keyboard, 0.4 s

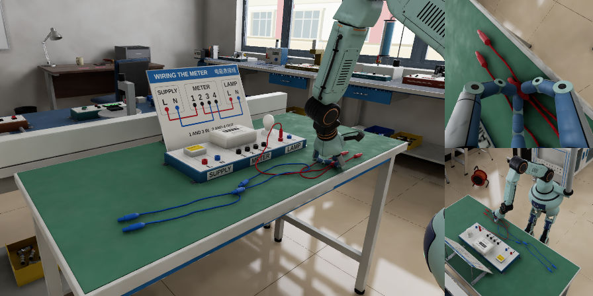R 380 416 988, 39 82 43, -55 58 -61, 11, tips 0 -13 131, 13 5 133, -12 5 133. Base. Camera 423, 1 35 94, 100 -2 0

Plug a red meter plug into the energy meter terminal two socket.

> f1 x11
